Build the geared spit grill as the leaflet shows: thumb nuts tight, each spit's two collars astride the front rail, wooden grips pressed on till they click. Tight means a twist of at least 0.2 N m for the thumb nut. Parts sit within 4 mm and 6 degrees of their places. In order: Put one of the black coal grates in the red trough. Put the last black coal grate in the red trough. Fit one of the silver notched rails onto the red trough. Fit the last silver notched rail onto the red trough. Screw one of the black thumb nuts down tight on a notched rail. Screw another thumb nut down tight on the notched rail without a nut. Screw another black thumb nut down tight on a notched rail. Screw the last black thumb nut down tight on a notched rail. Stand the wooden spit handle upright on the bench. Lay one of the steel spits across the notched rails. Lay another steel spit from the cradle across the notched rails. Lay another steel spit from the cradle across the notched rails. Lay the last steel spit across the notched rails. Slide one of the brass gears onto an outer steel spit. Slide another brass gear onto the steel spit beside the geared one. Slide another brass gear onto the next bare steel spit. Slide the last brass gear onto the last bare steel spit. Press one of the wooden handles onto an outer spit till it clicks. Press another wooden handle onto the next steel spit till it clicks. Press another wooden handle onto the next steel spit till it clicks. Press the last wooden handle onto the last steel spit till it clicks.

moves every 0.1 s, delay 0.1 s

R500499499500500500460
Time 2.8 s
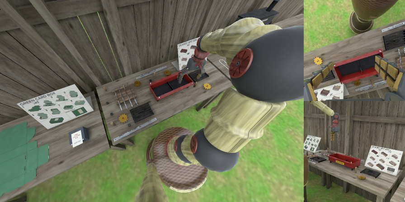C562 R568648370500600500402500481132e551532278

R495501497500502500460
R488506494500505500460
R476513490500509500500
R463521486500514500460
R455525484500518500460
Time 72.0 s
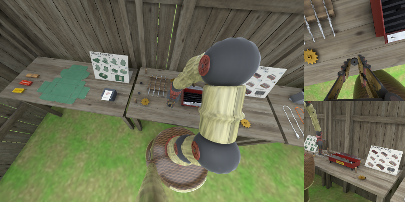C562 R544702346499600500592501461024e545544293

R557482500500513499500
R552483500500512498500
R545485500500510498500
R532489501499507498500
R520493500499505499500
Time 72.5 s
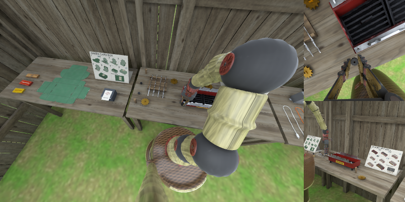C562 R570695347499600501582501443024e554541287

R509496500
hold
hold
hold
hold
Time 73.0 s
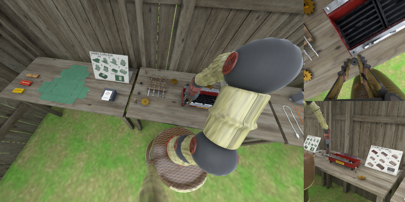C562 R573694347500600500581500441024e556540287

hold
R499499499
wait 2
R499498499
hold
R500499500
R504500505
R508501510
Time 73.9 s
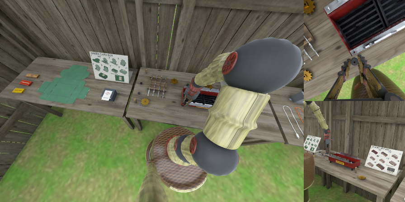C562 R573694347500600500581500441024e556540287

R509502512
R508504509
R505504505
R502505501
R501503500
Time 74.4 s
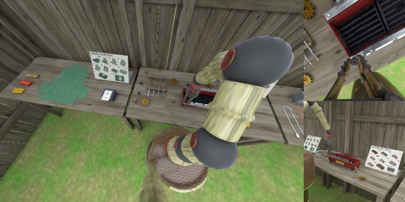C562 R576696352500600499581500441024e558543292

R501501499
R500500499
R499500499
hold
R498500499
hold
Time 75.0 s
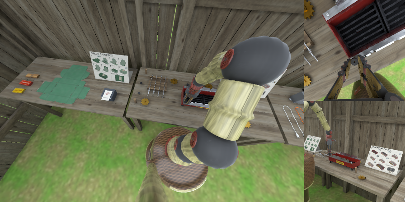C562 R577697352500600500581500441024e558543293

R499499498501500500500
R500499498
R501500498
R500500499
hold
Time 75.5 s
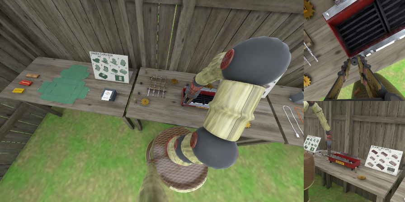C562 R577698352500600500581500441024e558543293

R499499500
R500499499
R500499499
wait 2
R500500499
R500502499
R500503499
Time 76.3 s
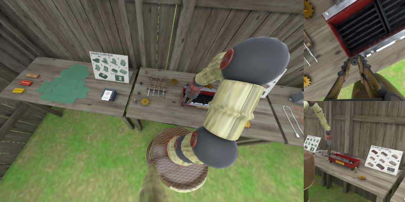C562 R577698352500600500581500441024e559544294

R500503499500504500500
R499502499500522500500
R499502499500543500500
R499502499500555500500
R499502499500558500500
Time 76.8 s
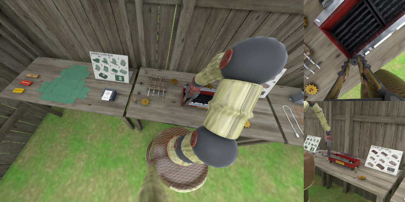C562 R577699352500600500560500420024e559544295

R499502499500558501500
R499502499500558501500
R499502500500558500500
R499502500501558500500
R499502500501559500500
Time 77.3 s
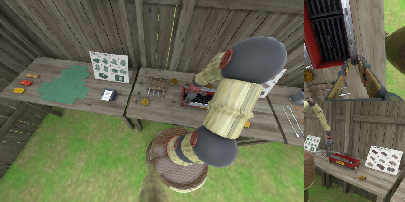C562 R577699352500600500464500407024e559544295

R499502500501559500500
R499502500501558500500
R499502501501558500500
R499502501501558500500
R499502501501558500500
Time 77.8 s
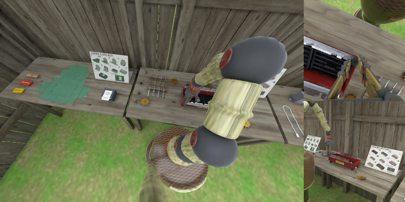C562 R577699352500600500402500482024e559544295

R500502501501558500500
R500502501501558500500
R500502501501558500500
R500502501501558500500
R500502501501558500500
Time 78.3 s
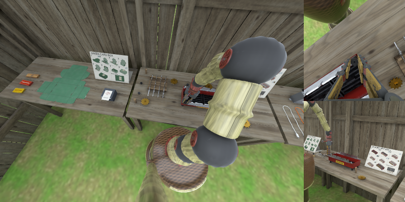C562 R577699352500600499433500574024e559544296

R500502501501558500500
R500502500501559500500
R501502500501559500500
R501502500501558500500
R501502500500558500500
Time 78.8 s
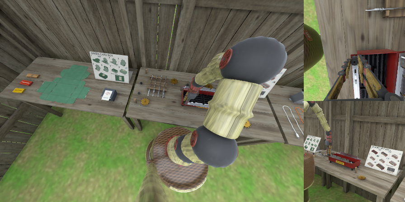C562 R577699352500600500528500596024e559544295

R501502500500558500500
R500502500501558500500
R500502499501558500500
R500502499500554500500
R500502499500536500500
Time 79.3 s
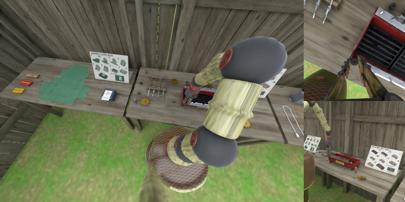C562 R576699352500600500596500527024e559544295

hold
hold
hold
R500501499500501500510
R500501499500501500509
hold
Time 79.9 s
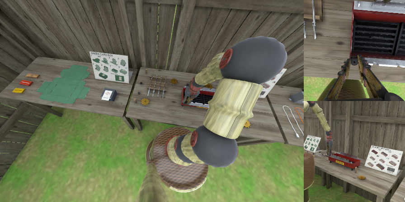C562 R577699352500600500600500495024e559544295

hold
hold
hold
R500498498501488500500
R500498499501466500500
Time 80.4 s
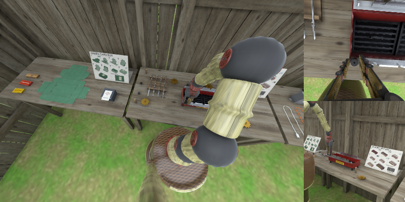C562 R577700352500600500600500495033e559545295

R500499499500450500500
R500499499500444500500
R499499499500443500500
R499498499500443499500
R500498499500443499500
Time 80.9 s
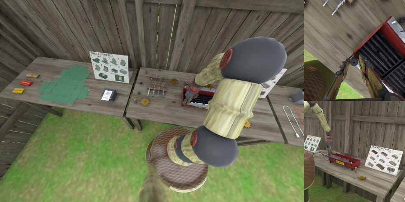C562 R577700352500600500573500568033e559545295

R500498499500443500500
R500498499500443500500
R500498499500443500500
R500499499500443500500
R500499499500444500500
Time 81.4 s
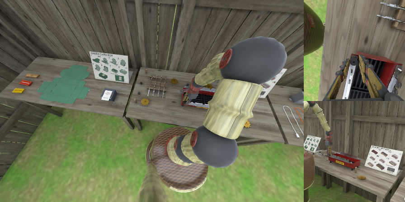C562 R576700352500600500481500598033e559545295

R500499499500444500500
R500498499500443500500
R500498499500443500500
R500498499500443500500
R499498499500443500500
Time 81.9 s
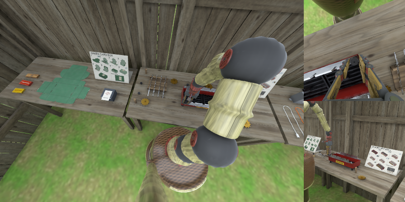C562 R577700352500600500407500536033e559545295

R499498499500443499500
R500499499501443499500
R500499498500443500500
R500499498500443500500
R500498499500443500500
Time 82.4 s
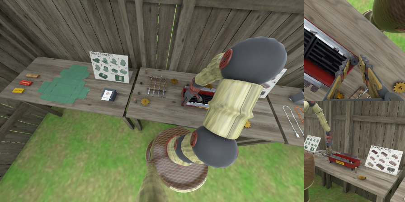C562 R577700352500600500420500440033e559545295

R500498499500444500500
R500498499500444500500
R499499499500443500500
R499499499500443500500
R500498499501443500500
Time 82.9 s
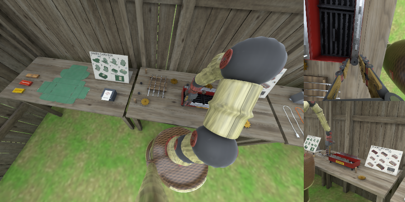C562 R577700352500600500508500400033e559545295

R500498499501443500500
R500498499500455499500
R499498499500477499500
R499498499500493500500
R500499499
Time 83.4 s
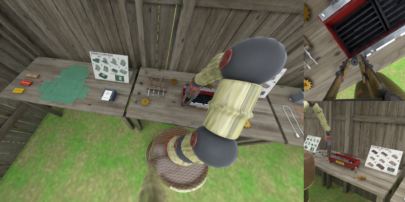C562 R576700352500600500578500437033e559544294

R501499499500501500467
hold
hold
hold
hold
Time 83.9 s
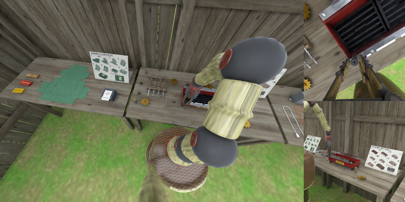C562 R577700352500600500578500437032e559545294

hold
hold
hold
R500498499500512500500
R499498499500533500500
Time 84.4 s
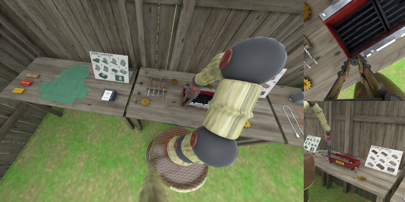C562 R577700352500600500578500437024e559544294

R499498499500550500500
R499498499501556500500
R499498499501557500500
R499498499500557501500
R499498499500557501500
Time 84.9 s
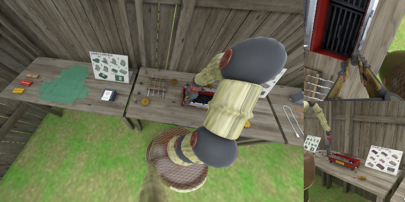C562 R577700352501600500509500400024e558544294

R499498499501557500500
R498498500501557500500
R498498500500557500500
R499498500501557501500
R499498500501557501500
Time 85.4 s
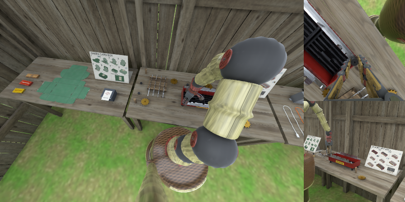C562 R576700352500600500420500440024e558545295

R499498501501557500500
R499498501500557500500
R499498501501557500500
R499498501501557500500
R500498501501557500500
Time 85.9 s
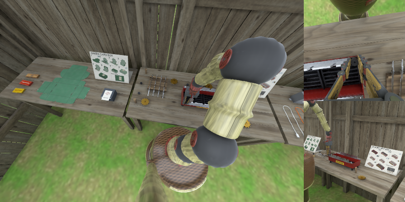C562 R576700352500600499406500535024e559545295

R500498501501557500500
R500498501501557500500
R500498501501557500500
R500498501501557500500
R501498501501557500500
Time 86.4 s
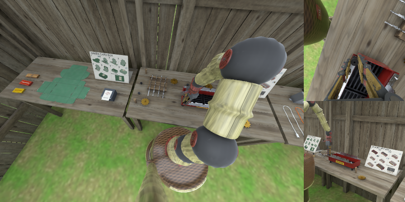C562 R576700352500600499480500598024e559545295

R501498501501557500500
R501498500501556500500
R501498500500556499500
R501498500500557500500
R501498500500557500500
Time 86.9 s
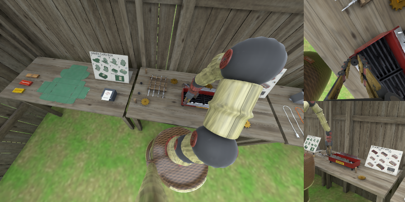C562 R576700352500600500572500569024e559545295

R501498499501557500500
R501498499500545500500
R500498499500524500500
hold
hold
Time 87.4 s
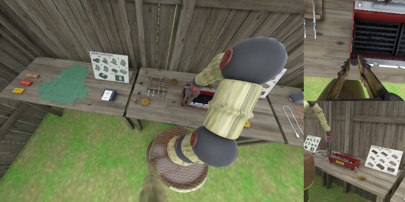C562 R577700352500600500600500495024e559544294

hold
R500498499500500500510
R500498499500500500509
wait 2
R500498499
hold
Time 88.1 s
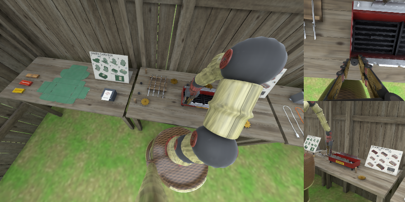C562 R576700352500600500600500495033e559544294

R500498499500488500500
R500499499500466499500
R500499499500450499500
R499499498500444500500
R500498498500443500500
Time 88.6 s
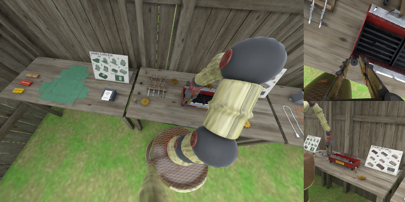C562 R577700352500600500594500534033e559545294

R500498499500443500500
R500499499500443500500
R499499499500443500500
R500499499500443500500
R500498499500443500500
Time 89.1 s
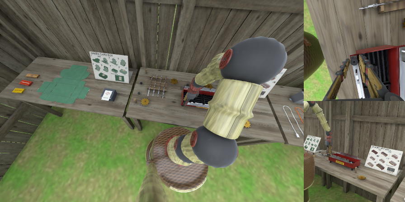C562 R577700352500600500521500598033e559544294

R500498499500443500500
R500498499500443500500
R500499499500443500500
R500499499500444500500
R500499499500444500500
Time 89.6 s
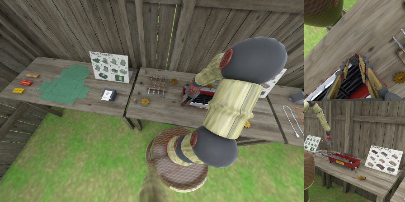C562 R577700352500600500428500569033e559545295

R500498499500443500500
R499499499501443500500
R499499499501443500500
R500499498500443499500
R500498499500443499500
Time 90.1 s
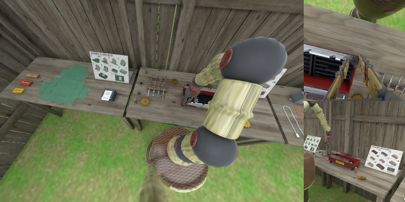C562 R576700352499600500403499477033e559545294

R500498499500443500500
R500498499500443500500
R500499499500443500500
R499499499500443500500
R499499499500444500500
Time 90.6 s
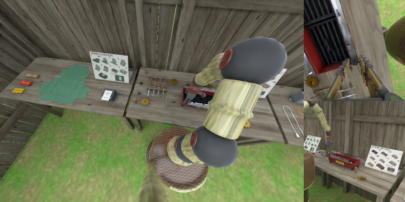C562 R577700352500600500469500405033e559545295

R500498499501444500500
R500498499501443500500
R500499499500443500500
R500499499500455499500
R500499499500477500500
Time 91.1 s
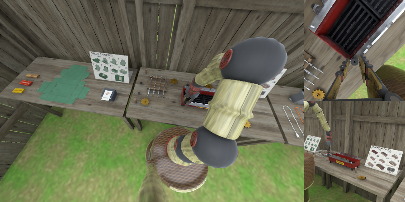C562 R577700352500600500563500423033e559545295

R499498499500493500500
hold
R500498499501500500467
hold
R500499498500501500500
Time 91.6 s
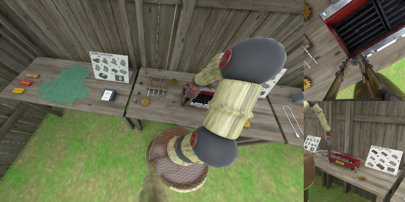C562 R577700352500600500578500438033e559545294

hold
hold
hold
hold
hold
